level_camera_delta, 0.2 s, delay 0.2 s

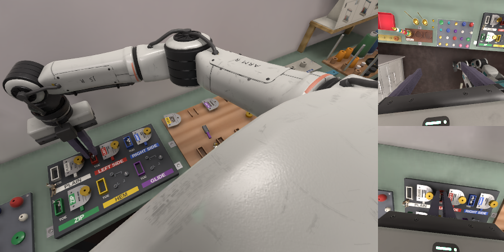R -296 477 274, 0 100 0, 87 0 49, 10. L -505 206 -144, 0 100 0, 74 0 67, 128. Base. Head -42 52. Camera 510, 0 79 61, 100 0 0

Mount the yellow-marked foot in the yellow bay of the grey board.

R501492500500500500513 B500500500
